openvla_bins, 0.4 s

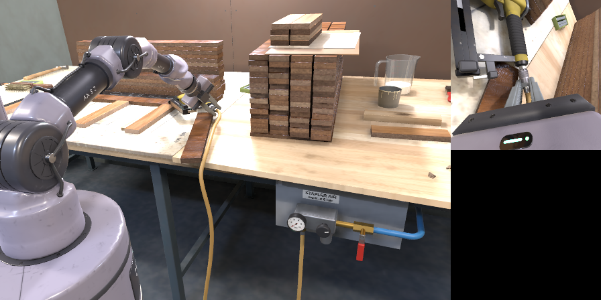R -39 -151 1339, 49 40 78, 61 -79 3, 19. Camera 1259, -6 -90 -43

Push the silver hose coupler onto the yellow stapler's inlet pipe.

127 128 128 125 125 136 0
